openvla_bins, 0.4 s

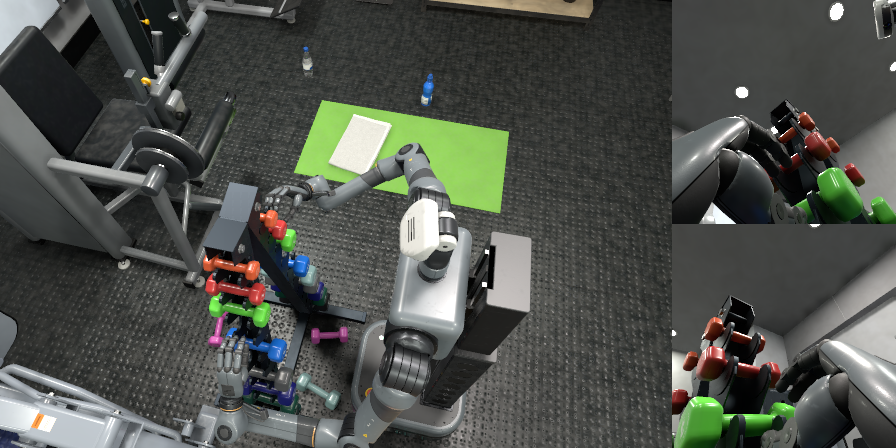R -176 -34 1500, -35 82 -45, -54 -57 -62, 42, tips 17 17 124, 26 76 124, 6 76 124, -15 76 121. L -256 332 1284, 14 -84 52, 13 54 83, 44, tips 16 -17 124, 26 -77 125, 6 -77 125, -15 -78 121. Base. Camera 2234, -4 -51 -86

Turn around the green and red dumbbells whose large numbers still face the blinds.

119 109 84 141 77 146 113 128 128 128 128 128 128 128 128 128 128 128 128 111 119 121 137 124 142 117 128 128 128 128 128 128 128 128 128 128 128 128 128 128 128
